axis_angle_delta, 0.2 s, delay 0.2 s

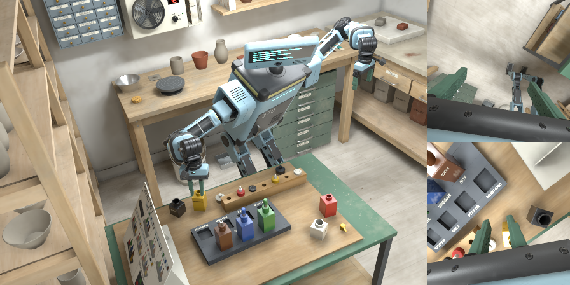R 321 -671 180, 13 -11 -99, -70 -71 -1, 30. L 368 364 278, 0 0 -100, 0 -100 0, 110. Base. Camera 1330 -1248 1238, -67 46 -58, 62 78 -10

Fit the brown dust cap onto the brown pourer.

right position: -9.2 -6.8 -3.2; rotation: -0.78 -0.62 -0.07 4.9
left position: 0.0 0.0 0.0; rotation: 0.88 0.47 -0.03 0.1
base: 0.0 0.0 0.0
